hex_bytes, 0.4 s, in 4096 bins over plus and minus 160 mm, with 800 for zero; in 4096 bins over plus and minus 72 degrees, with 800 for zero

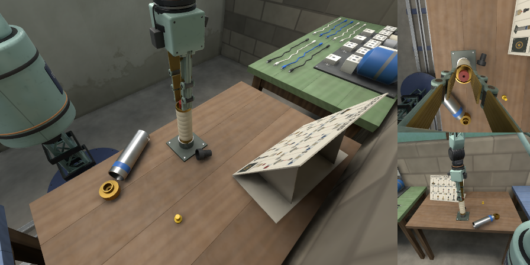R -51 352 461, 0 100 0, 51 0 -86, 39. Camera 584, 0 74 67, 100 0 0

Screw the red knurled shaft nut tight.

8008008008007FF40FC6F
